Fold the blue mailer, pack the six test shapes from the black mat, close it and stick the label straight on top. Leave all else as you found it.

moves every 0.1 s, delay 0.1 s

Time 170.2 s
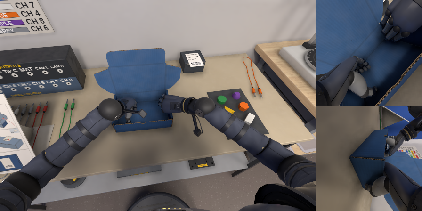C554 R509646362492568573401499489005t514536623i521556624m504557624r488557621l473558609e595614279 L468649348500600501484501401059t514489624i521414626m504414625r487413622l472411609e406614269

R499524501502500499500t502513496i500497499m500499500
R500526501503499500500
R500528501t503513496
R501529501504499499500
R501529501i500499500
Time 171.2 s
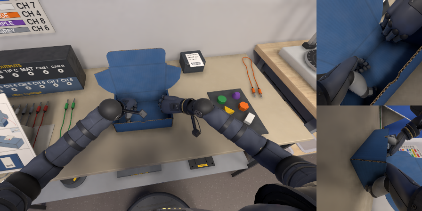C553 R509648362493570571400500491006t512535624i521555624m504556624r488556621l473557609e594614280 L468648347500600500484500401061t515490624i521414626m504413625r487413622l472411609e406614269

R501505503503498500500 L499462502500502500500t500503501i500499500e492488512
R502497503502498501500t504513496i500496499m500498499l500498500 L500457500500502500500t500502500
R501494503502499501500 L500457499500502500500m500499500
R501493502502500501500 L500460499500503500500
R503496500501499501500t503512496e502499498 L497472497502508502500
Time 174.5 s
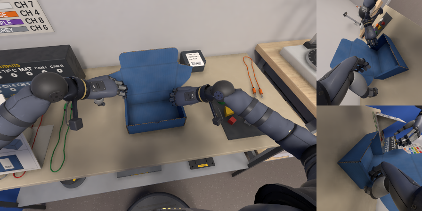C554 R523634358493584553401500486032t514524624i521570625m504570625r488570621l473570610e607599286 L456610341497592539407512466064t515493624i521413626m504413626r487413622l472411609e377589263

R505473493484506498500t501493500i500507500r500508500 L489497505507517498500
R509478495485508499500 L489496505507517498500
R513483497486509500500 L489497505507517498500
R518489498487511501500 L489497506507517498500
R522492499488512501500 L489497506507517499500
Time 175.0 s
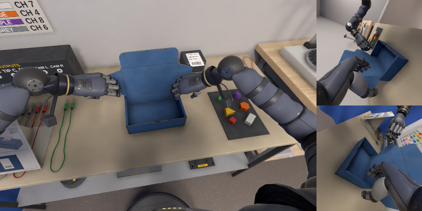C554 R528622354499596528400499500051t515514625i521580625m504580626r488580621l473583610e608593291 L450608344516585550402518500064t515493624i521413626m504413626r487413622l472411609e374586260

R523494500488513500500 L489497505507517499500
R522495500489512500500 L489496505507517498500
R514497500493507500500 L489497506507518498500
L489497507508517498500
L489496507508517499500
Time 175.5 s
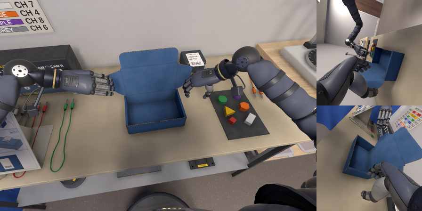C554 R538619353502599510402500519052t515513625i521580625m504580626r488580621l473583610e611590290 L445605347536577552408519534064t515493624i521413626m504413626r487413622l472411609e377588263

L488497506507517499500
L489496506507517498500
L490497506506516499500
L494498504504510500500
hold
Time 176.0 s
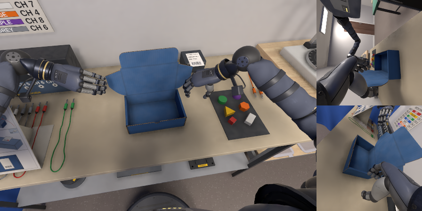C554 R538619353502599510402500519052t515513625i521580625m504580626r488580621l473583610e612590290 L440603350553569548423515563064t515493624i521413626m504413626r487413622l472411609e381588271

hold
hold
Rt500499500i501501500m500501500 L500500500
Rt500494500i501507501m500505500r500494499l500499500
Rt500485501i502513502m501513501r500474487l502483498
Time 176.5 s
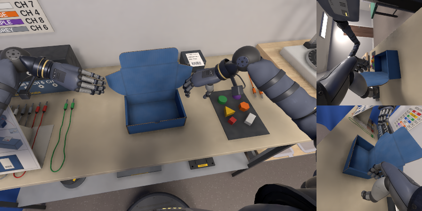C554 R538619353502599510402500519054t515512625i521582626m504581626r488579621l473582610e611590290 L440603350554569548424515563064t515493624i521413626m504413626r487413622l472411609e381588271

Rt500478499i502521499m502521500r501463468l505465484
Rt501480498i502518498m502521500r502468452l506458460
Rm501514499r502484462l503475456
Ri501505499l501492467
Rl501500488
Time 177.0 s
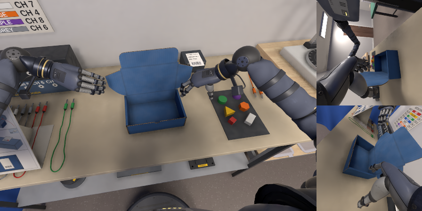C554 R538619353502599510402500519096t515488623i524606624m506605626r490540572l478539565e611590290 L440603350554569548424515563064t515493624i521413626m504413626r487413622l472411609e381588271

Rr500500495l501500495
R512502502t499513501i500492501m500492500r500501495
R532506506499499500500t499516501i500488501m500489500
R547508509497498501500t500515501i500489500m500489500l500500499
R552509509497498501500t500512500m500488500
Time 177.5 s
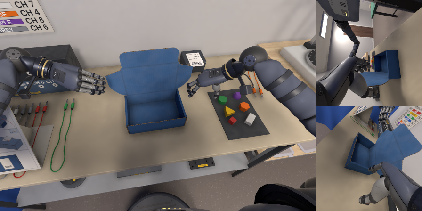C554 R550622356502600508401500517077t515503624i524593627m506596625r490540566l479539560e616587286 L440603350554569548424515563064t515493624i521413626m504413626r487413622l472411609e381588271

R552509509498498500500t500506500i500493499m500488500
R551509509498498500500t500506500i500499500m500499500
R550509509498498500500t501519498i499490500m500494499r500500498l500500498
R550510509497498500500t500502500i500495500m500496500r500500501l500500501
R551509510497497500500t500498500m500495500r500500501l500500501
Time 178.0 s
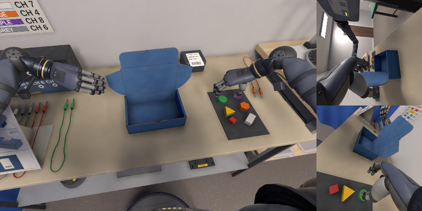C554 R578627360500600504401500513050t515519624i523584625m506585625r490540565l479539559e620583283 L440603350554569548424515563064t515493624i521413626m504413626r487413622l472411609e381588271

R551509510498497500500i500499500r500500501l500500501
R550509509498498499500
R550509509498498499500
R539506507498498499500
R518503503
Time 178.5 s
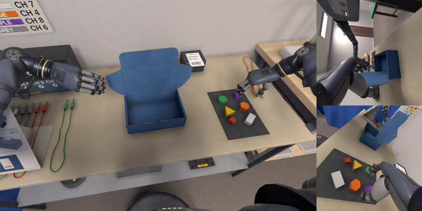C554 R604631365499600500400499509058t515511624i523583625m506583625r490540566l479539560e616582290 L440603350554569548424515563064t515493624i521413626m504413626r487413622l472411609e381588271

hold
R499499500
hold
R497507496t500504500i500499500m500498500
R493519490t500509500i500496500m500496500r500500498l500500498
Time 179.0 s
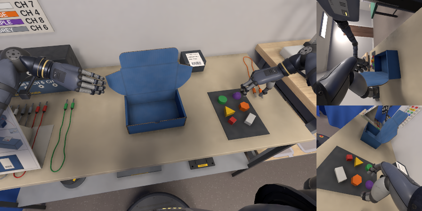C554 R604633365501600500400501509057t515511624i523583625m506583625r490540566l479539560e616582290 L440603350554569548424515563064t515493624i521413626m504413626r487413622l472411609e381588271

R492526487t500504500i500498500m500498500r500500499l501500500
R493526489t500498500r500500501
R495525493m500501500r500500501l500500501
R498524497
R500518500
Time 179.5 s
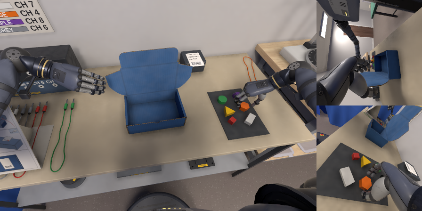C554 R601646360501600500400501509054t515512624i523581625m506581625r490540566l479539560e616587285 L440603350554569548424515563064t515493624i521413626m504413626r487413622l472411609e381588271

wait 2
Ri500501500
R500501500
hold
Rt500505500i500496500m500496500
Ri500495500m500495500
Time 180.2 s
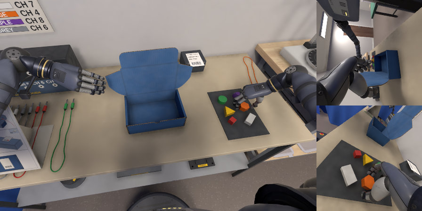C554 R601648360500600500400500509054t515512624i523581625m506581625r490540566l478539560e616588286 L440603350554569548424515563064t515493624i521413626m504413626r487413622l472411609e381588271

Rt500505500
R500501500500500500500t500504500i500495500m500495500
Rt500504500i500495500m500495500
Rt500504500i500495500m500495500
R501501500t500504500i500495500m500495500
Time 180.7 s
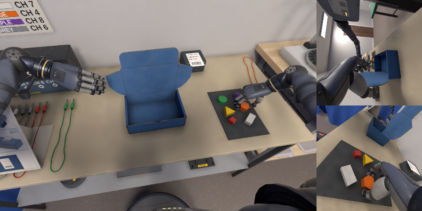C554 R601648360500600500400500509042t515518625i523576626m506574625r490540566l478539560e616588286 L440603350554569548424515563064t515493624i521413626m504413626r487413622l472411609e381588271

Rt500505500i500494500m500495500
Rt500505500i500494500m500495500
Rt500500499i500494500m501500500
Ri500493500m500501500
Rt500503499i500498499m500498499
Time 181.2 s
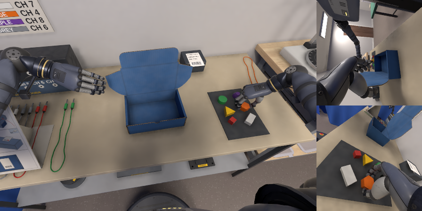C554 R601648360500600500400500509037t515520624i524571626m507571626r490540566l478539560e616588286 L440603350554569548424515563064t515493624i521413626m504413626r487413622l472411609e381588271

Rt500508499i500496499m500496499r500500498l501500499
Rr500500497l501500497
hold
Ri499495499m500496499r500500497
Rr500500497l500500498
Rl500500498
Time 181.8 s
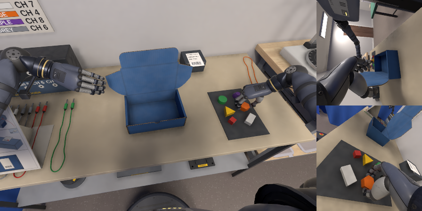C554 R601648360500600500400500509035t515521624i524571626m507571625r490540562l479539556e616588286 L440603350554569548424515563064t515493624i521413626m504413626r487413622l472411609e381588271

hold
Rr500501498l500501498
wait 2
R501499500
R500490500
R497480500500501500500
R490474498500503500500
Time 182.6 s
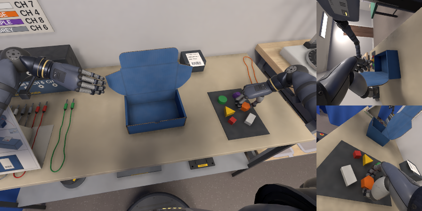C554 R601645360500600500400500509034t515521624i524570625m507570625r490541559l479540554e617587285 L440603350554569548424515563064t515493624i521413626m504413626r487413622l472411609e381588271

R481474496500505500500
R470478496500509500500e512491486
R459482495500512500500
R452486493500514501500
R450487493500515501500
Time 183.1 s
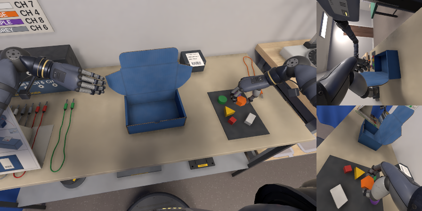C554 R586634358501600500403501524034t515521624i524570625m507570625r490541559l479540554e622583278 L440603350554569548424515563064t515493624i521413626m504413626r487413622l472411609e381588271

R449488493500516501500
R448488493500516501500
R448488492500516501500
R448488493500516500500t501507499i500497499r499501499
R448489495500516500500
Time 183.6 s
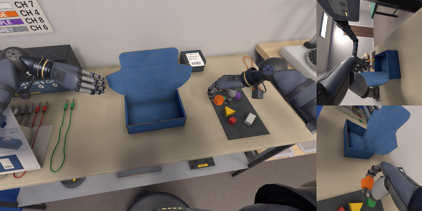C554 R557627354501600500414501552034t515521624i524570625m507570625r490541559l479540554e621585278 L440603350554569548424515563064t515493624i521413626m504413626r487413622l472411609e381588271

R449491496500516501500
R450493499500517501500
R451496503500518500500
R452498506500518500500
R453501507500518500500
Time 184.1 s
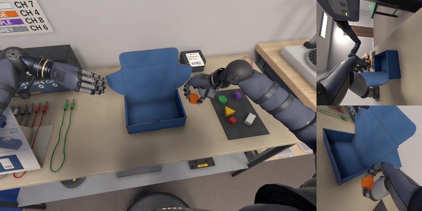C554 R530623354500600500435501576034t515521624i524570625m507570625r490542559l478540554e605598291 L440603350553569548424515563064t515493624i521413626m504413626r487413622l472411609e381588271

R458506507500517500500
R465513506501515500500
R475523504501510500500
R485532502500506500500
R493536500
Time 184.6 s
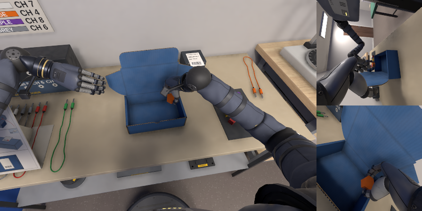C554 R511631357500600500457500590034t515521624i524570625m507570625r490542559l478540554e587608295 L440603350554569548424515563064t515493624i521413626m504413626r487413622l472411609e382588271

R498537500
R500533500
R501525499
R501514499
hold
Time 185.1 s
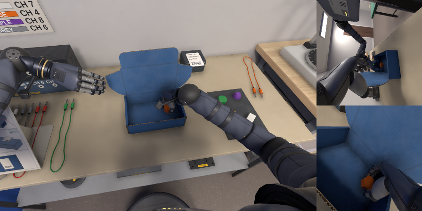C554 R510648357500600499458501591034t515521624i524570625m507570625r490542559l478540554e586612290 L440603350554569548424515563064t515493624i521413626m504413626r487413622l472411609e381588271

R500500500
hold
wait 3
R500499501
hold
hold
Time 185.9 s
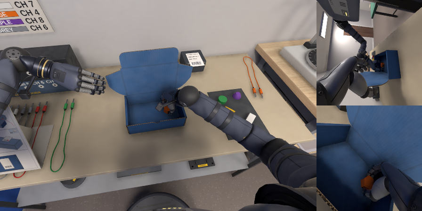C554 R510648357500600500458500591034t515521624i524570625m507570625r490542559l478540554e586612290 L440603350554569548424515563064t515493624i521413626m504413626r487413622l472411609e381588271

hold
Rt501503500i500498500m500498499
Rt501500500i500499500m500499500
Rt500499500i500502500m500502500
Rt499498500i500503500m500503500
Rt499497500i500505500m500505500
Rt500495500i500506500m500507500r500500502l500500501
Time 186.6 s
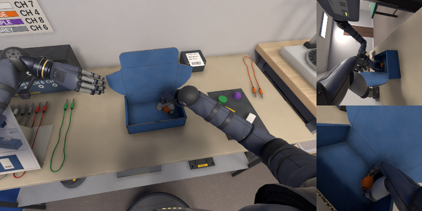C554 R510648357500600500458500591039t515519624i524573625m507572625r490542559l478540554e586612290 L440603350554569548424515563064t515493624i521413626m504413626r487413622l472411609e381588271

Rt500496500r500500503l501499503
Rt500498500i500503500r500500504l501498503
Rr500500503l501499503
Rl500499502
R500494499r500500502l500500502
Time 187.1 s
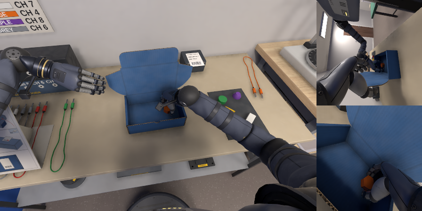C554 R510648357500600500458500591049t515515624i524578625m507578625r490541563l479539557e586612290 L440603350554569548424515563064t515493624i521413626m504413626r487413622l472411609e381588271

R500482497r500500502
R499471495l500500501
R497466493l500500501
R496462489r500499501
R495458486
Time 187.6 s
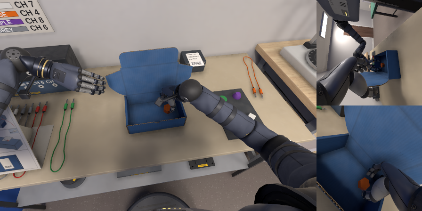C554 R509635354500600500458500591049t515515624i524578625m507579625r490541565l478539559e586609294 L440603350554569548424515563064t515493624i521413626m504413626r487413622l472411609e381588271

R507466488500498500500r500499501
R530481495500494500500
R548493499499491500500
R553497500499490500500
R552498500500491500500
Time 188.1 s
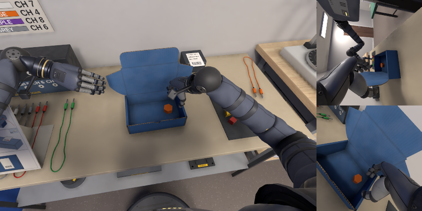C554 R522623351500600500450500586049t515515624i524578625m507579625r490540566l478539559e602601289 L440603350554569548424515563064t515493624i521413626m504413626r487413622l472411609e381588271

R551500499500492500500e546469473
R550502498500493500500
R551504497500494500500
R551506496499495500500
R551507496499495500500
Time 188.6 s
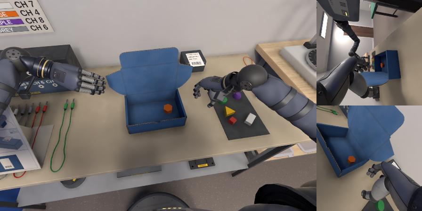C554 R551624350500600500438500578049t515515624i524578625m507579625r490540566l478539559e624583274 L440603350554569548424515563064t515493624i521413626m504413626r487413622l472411609e381588271

R551507495500495500500
R551507495500496500500
R550506495500496500500
R550506495499495500500
R550507496499495500500
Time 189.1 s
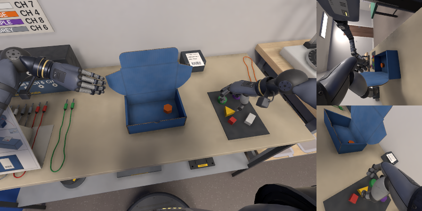C554 R578628347500600500431500572049t515515624i524578625m507579625r490540566l478539559e634553265 L440603350554569548424515563064t515493624i521413626m504413626r487413622l472411609e381588271

R550507497500495500500
R551506496501496500500
R550505495500496500500
R538504496500496500500
R517503498
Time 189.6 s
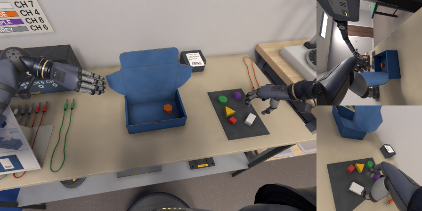C554 R606631345500600500426500567049t515515624i524578625m507579625r490540566l478539559e634542264 L440603350554569548424515563064t515493624i521413626m504413626r487413622l472411609e381588271

R503501499
hold
hold
hold
R493513497t500504500i500497500m500496500
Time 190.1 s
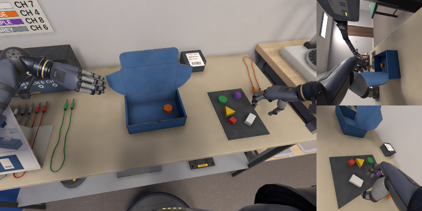C554 R608631345500600500425500566049t515515624i524578625m507579625r490540566l478539559e634542264 L440603350554569548424515563064t515493624i521413626m504413626r487413622l472411609e381588271

R486525496t500510499i499495500m499495499r500500499l501501499
R486528496t500503500i500497500m500497500r500500501l501500500
R491526497t501512498i499494499m500494499r500500499l501500499
R495524498t500497500i500501500m500500501r500500501l500500501
R498521499i500501500m500501500
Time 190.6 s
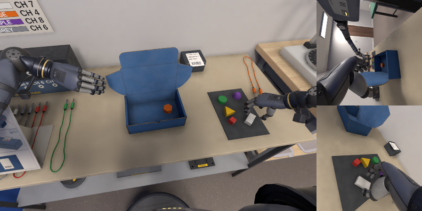C554 R603644343500600500425500566034t516524624i523573625m507573625r490540566l479539559e634554264 L440603350554569548424515563064t515493624i521413626m504413626r487413622l472411609e381588271

R500512500t499494501
R500504500
hold
hold
Rt500505500i500496500m500496500
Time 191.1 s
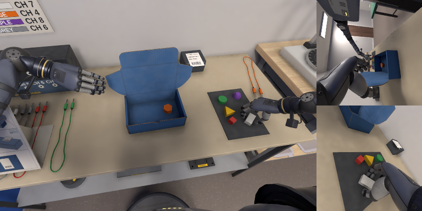C554 R603648343500600500425500566041t515519624i524575625m506575625r490540566l478539560e634557265 L440603350554569548424515563064t515493624i521413626m504413626r487413622l472411609e381588271

Rt500506500
Ri500496500m500495500
Rt500505500i500496500m500495500
Rt500505500i500496500
Rt500505500i500496500m500495500
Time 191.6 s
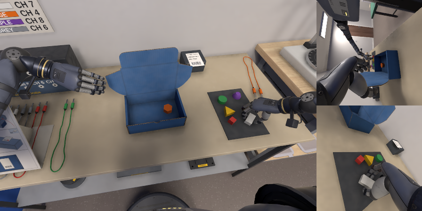C554 R603648343501600500425500566030t515523625i524569625m506568625r490540566l478539560e634557265 L440603350554569548424515563064t515493624i521413626m504413626r487413622l472411609e381588271

Rt500506499i500496500m500495500
Rt500507499i500496500m500495500
Rt500502499i500496500m500501500
Rt500504499i500499500m500499499r500500499
Rt501508498i499499499m500497498r500500497l500500498
Rm500496499l501500497
